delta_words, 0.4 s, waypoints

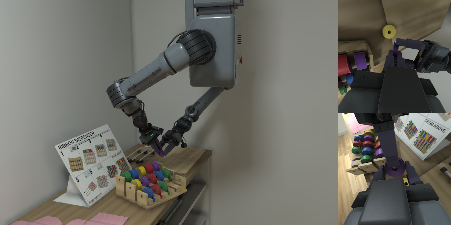R -57 543 1680, -61 53 -59, -69 0 72, 57. L -72 526 1665, 38 85 36, 61 -52 59, 12. Base. Camera 677, -1 20 98, 100 3 0

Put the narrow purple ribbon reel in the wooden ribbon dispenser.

R right 0 open 19 L right 0 close 12 B500500500
